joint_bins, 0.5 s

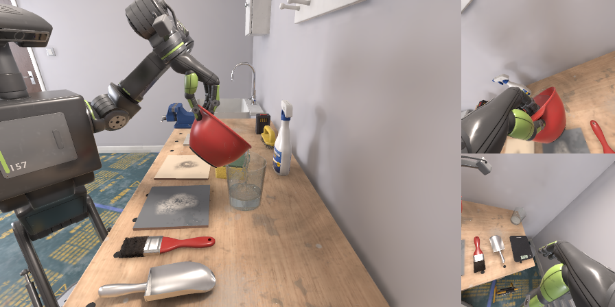R joints 150 25 -89 92 112 -100 69, 355 -57 426, 0 0 -100, 100 0 0, 96, tips 15 -12 123, 21 106 124, 4 106 125, -13 107 122, -28 104 102. L joints 152 43 -125 101 100 -103 106, 440 291 298, 2 -8 -100, -45 -89 7, 0, tips 15 -39 124, 19 -57 126, 5 -52 124, -11 -53 121, -27 -62 109. Torso joints 370. Camera 851 -41 441, -63 65 -42, 72 69 0

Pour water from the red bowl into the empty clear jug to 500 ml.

128 128 128 128 128 128 128 255 128 128 128 128 128 128 128 128 128 128 128 128 128 128 128 125 136 132 120 137 131 120 0 128 128 128 128 128 128 128 128 128 128 128 128 128 128 128 128
